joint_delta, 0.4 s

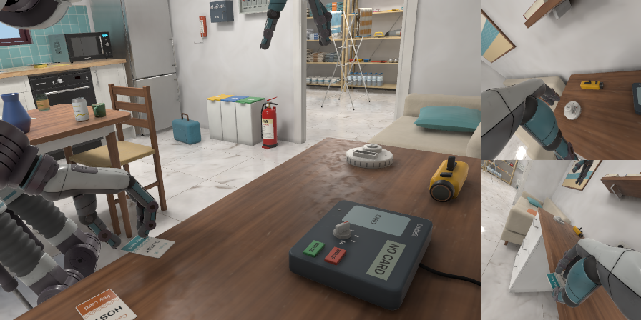R joints -12 106 -38 137 -53 -45 129, 352 -377 812, 23 6 -97, 93 27 24, 31, tips 22 32 153, 34 83 155, 9 83 154. L joints 118 21 -93 101 59 -83 83, 740 -103 1114, 0 0 -100, -100 0 0, 119, tips 22 14 152, 30 -130 154, 6 -130 154. Torso joints 490. Camera 508 -975 1147, 9 94 -34, 99 -12 -6

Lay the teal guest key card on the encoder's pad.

R482312458494400260459499t500500500i500501500m500500500 L499501499500500500499500
